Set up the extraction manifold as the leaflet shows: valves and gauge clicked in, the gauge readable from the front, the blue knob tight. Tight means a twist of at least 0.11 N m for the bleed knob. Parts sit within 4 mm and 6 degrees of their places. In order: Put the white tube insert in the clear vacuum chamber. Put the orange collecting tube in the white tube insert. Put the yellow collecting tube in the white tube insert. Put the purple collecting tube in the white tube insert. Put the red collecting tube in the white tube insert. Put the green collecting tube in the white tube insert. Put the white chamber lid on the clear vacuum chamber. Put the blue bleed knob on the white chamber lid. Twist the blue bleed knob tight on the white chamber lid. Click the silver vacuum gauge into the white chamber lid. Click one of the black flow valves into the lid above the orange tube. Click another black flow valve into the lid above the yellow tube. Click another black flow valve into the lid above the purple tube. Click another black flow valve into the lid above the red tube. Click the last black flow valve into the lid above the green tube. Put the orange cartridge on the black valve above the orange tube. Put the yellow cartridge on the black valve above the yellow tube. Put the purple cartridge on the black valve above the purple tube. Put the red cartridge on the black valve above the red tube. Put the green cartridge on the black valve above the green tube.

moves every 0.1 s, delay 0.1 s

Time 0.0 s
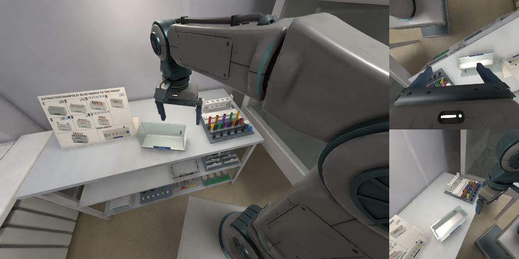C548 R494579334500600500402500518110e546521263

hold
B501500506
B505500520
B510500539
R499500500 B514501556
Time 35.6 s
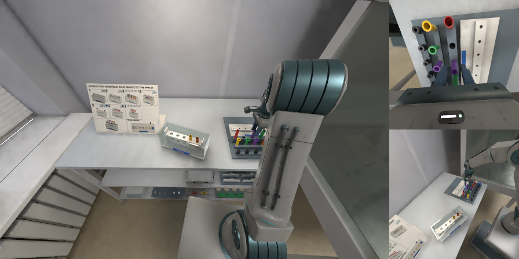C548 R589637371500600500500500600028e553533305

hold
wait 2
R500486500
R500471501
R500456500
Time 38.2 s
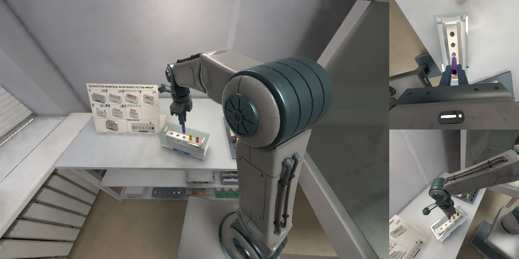C548 R492611363500600500535500594015e529527288

hold
hold
hold
hold
R501506499
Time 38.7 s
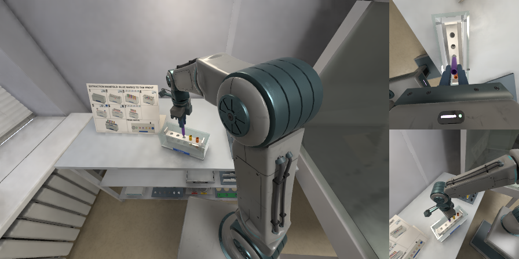C548 R492614363500600500535500593015e528528288

R501511499500500499500
R501514499
R500515500
R500522500
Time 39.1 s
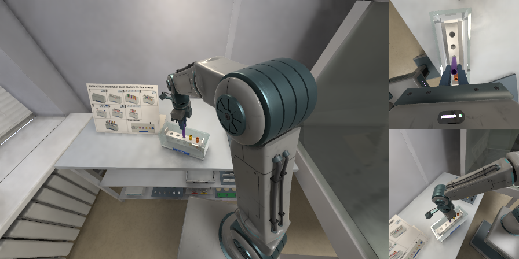C548 R492619363501600500536500593015e527528289

R500529500
R500532500
R501530500
R501522500
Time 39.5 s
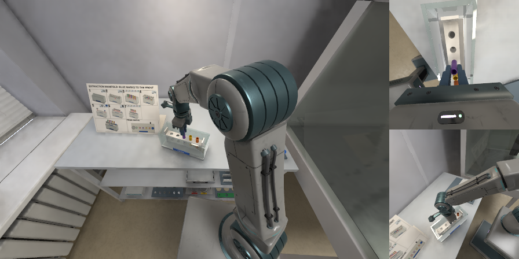C548 R492630363501600500535500593015e525530293

R500514500
R500507499
hold
hold
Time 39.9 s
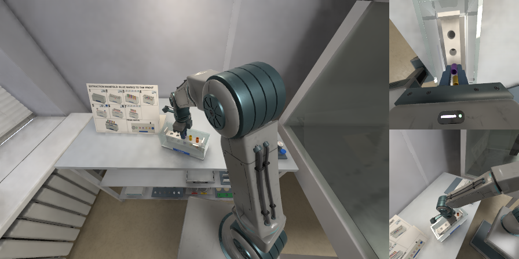C548 R492636363501600500535500593015e523532295

R500501500500500500514
hold
hold
hold
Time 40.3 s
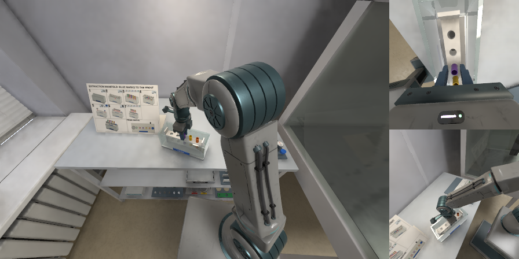C548 R492636363501600500536500593029e523532295

R501497500
R501487500
R502475501
R513467502
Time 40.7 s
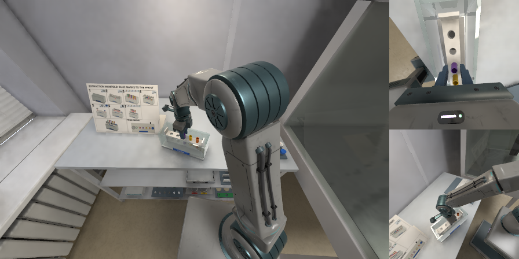C548 R492633363501600500535499593029e523531294

R527467503500499500500
R544476505499495500500
R556487506499490500500
R563497507500489500500
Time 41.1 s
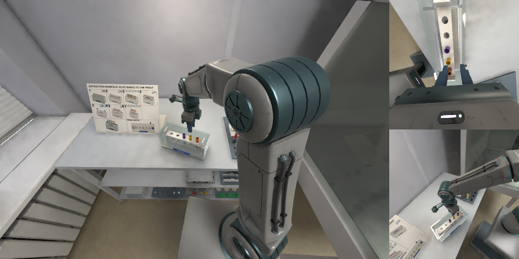C548 R505621365501600500531500595029e530528290

R565502507500490500505
R565504507500491500500
R564505507500491500500
R564505507500490500500
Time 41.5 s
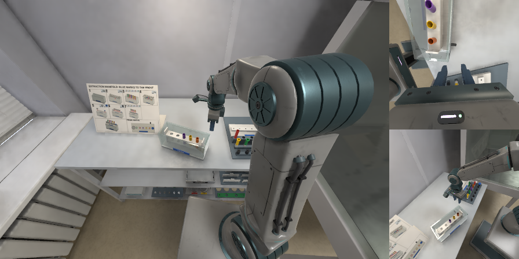C548 R532622367500600500517500599034e538526288

R564506507500490499500
R560509507500491499500
R552511505500492500500
R537512504500495500500
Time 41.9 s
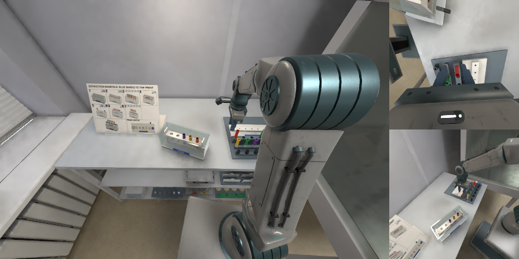C548 R557625370500600500503500600034e544527292

R522512502
R509508501
hold
hold
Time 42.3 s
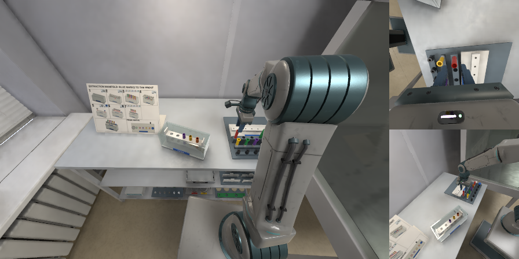C548 R565629371500600500500500600034e546528296

hold
hold
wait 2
R501509500
R501518500
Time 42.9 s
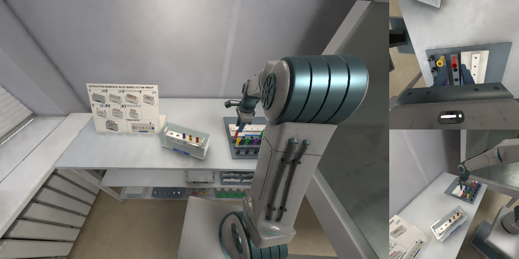C548 R565629371500600500500500600034e546528296

R501522500
R500517500
R500510499
hold
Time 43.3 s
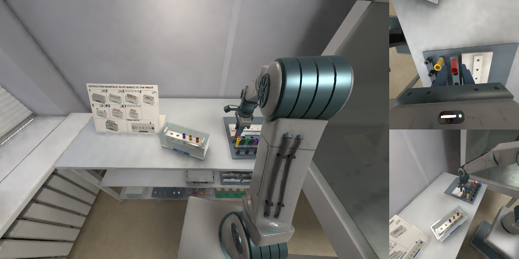C548 R565636371500600500500500600034e546530300

hold
R500499500500499500466
hold
hold
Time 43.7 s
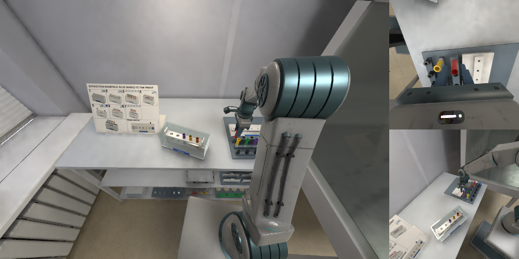C548 R565637371500600500500500600016e546530300

hold
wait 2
R500486500
R500470500
R499455500
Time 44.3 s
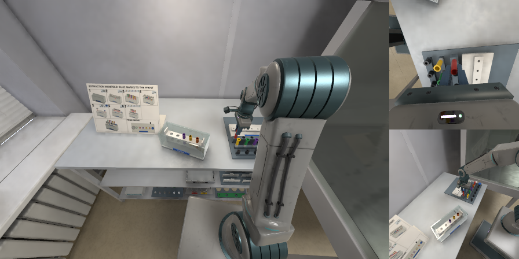C548 R565636370500600500499500600015e546530299

R495449500500501500500
R480451500500502500500
R464458498500503500500
R448469497500506500500
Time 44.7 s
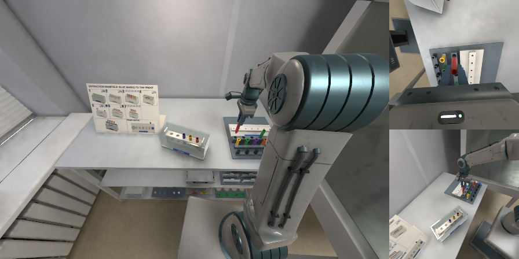C548 R562616371500600500501500600015e546526290

R438477497499509500500
R433484497499510500500
R432488497500509500500
R432489496500508500500
